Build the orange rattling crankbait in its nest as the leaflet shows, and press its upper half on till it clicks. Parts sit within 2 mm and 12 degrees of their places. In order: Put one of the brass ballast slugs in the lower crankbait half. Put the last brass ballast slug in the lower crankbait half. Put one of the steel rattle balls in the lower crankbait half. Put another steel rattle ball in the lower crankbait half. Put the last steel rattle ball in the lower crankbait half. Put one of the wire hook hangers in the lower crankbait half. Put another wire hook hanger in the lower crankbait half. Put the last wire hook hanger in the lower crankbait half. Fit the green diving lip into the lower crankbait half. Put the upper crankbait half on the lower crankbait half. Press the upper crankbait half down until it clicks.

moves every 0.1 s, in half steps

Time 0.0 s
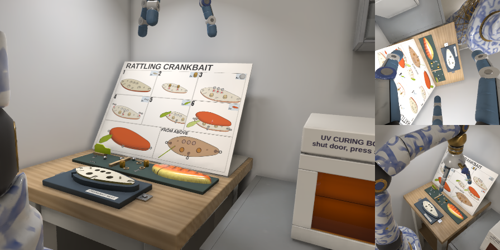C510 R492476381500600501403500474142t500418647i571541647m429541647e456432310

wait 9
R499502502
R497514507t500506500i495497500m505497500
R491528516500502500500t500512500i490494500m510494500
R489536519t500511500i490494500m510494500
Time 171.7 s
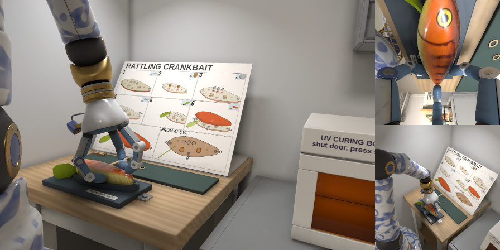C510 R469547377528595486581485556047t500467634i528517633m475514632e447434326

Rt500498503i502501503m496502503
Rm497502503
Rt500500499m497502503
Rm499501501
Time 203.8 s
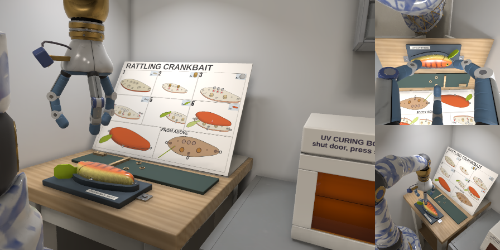C510 R455521379498600503445497583071t500456647i538523647m462522647e459432300

R504488495493500497500
hold
hold
R500500500
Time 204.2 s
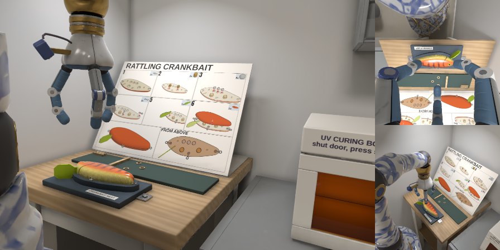C510 R455519378500600500445500583071t500456647i538523647m462522647e459432301

hold
hold
hold
hold
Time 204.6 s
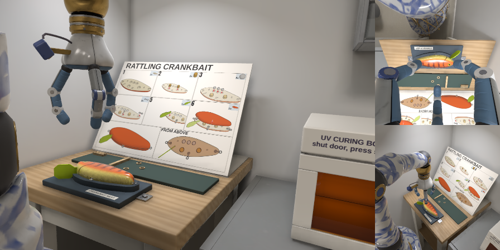C510 R455519378500600500445500583071t500456647i538523647m462522647e459432301

hold
hold
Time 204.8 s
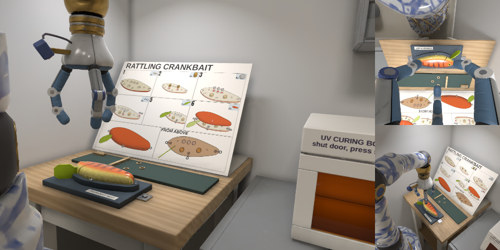C510 R455519378500600500445500583071t500456647i538523647m462522647e459432301

hold
hold
hold
hold
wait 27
done
